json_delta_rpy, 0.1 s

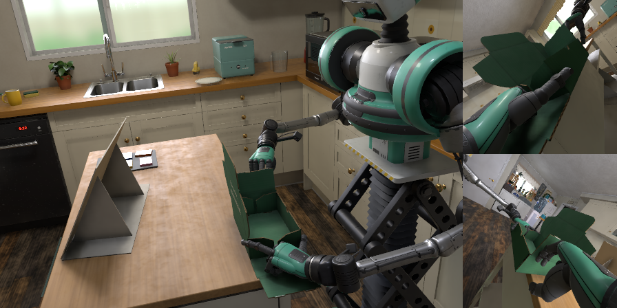R 307 -158 924, 17 44 -88, 42 78 47, 41, tips 15 19 125, 24 76 126, 7 75 125, -10 40 65, -21 39 59. L 380 125 840, 38 -47 -80, -49 63 -61, 0, tips 113 -54 57, 21 -44 62, 6 -46 60, -19 -144 97, -24 -37 54. Base. Camera 602 919 1516, -16 -91 -39, -98 20 -8

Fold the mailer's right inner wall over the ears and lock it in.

{"right": {"position": {"x": 3.0, "y": 4.3, "z": 12.7}, "rotation": {"roll": -2.8, "pitch": 0.5, "yaw": 3.0}, "grip": 0.47}}
